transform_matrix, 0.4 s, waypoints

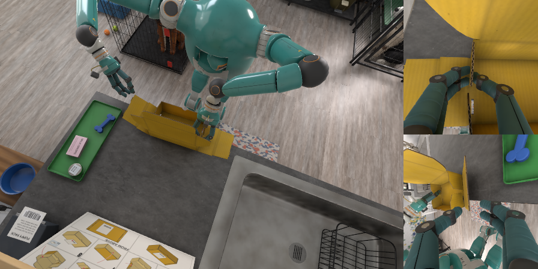R 492 -241 98, 27 67 -69, 3 -72 -69, 32, tips 0 -24 145, 12 24 147, -12 24 146. L 542 108 26, 57 0 -82, 3 -100 3, 0, tips 0 7 144, 12 -7 146, -12 -7 146. Base. Camera 862 175 829, -39 -8 -92, -37 92 8
right matrix: 0.962 0.029 0.272 0.492 -0.168 -0.722 0.671 -0.241 0.215 -0.691 -0.690 0.098; gripper: 0.032; thumb: 0.000 -0.024 0.145; index: 0.012 0.024 0.147; middle: -0.012 0.024 0.146
left matrix: 0.818 0.032 0.574 0.542 0.041 -0.999 -0.004 0.108 0.573 0.027 -0.819 0.026; gripper: 0.000; thumb: 0.000 0.007 0.144; index: 0.012 -0.007 0.146; middle: -0.012 -0.007 0.146
base: 0.000 0.000 0.000

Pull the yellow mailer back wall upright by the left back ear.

right matrix: 0.923 -0.160 0.349 0.424 -0.280 -0.902 0.328 -0.107 0.262 -0.401 -0.878 0.086; middle: -0.012 0.025 0.147
left matrix: 0.822 0.034 0.568 0.542 0.041 -0.999 0.001 0.109 0.567 0.023 -0.823 0.023; thumb: 0.000 -0.021 0.126; index: 0.012 0.017 0.133; middle: -0.012 0.015 0.134
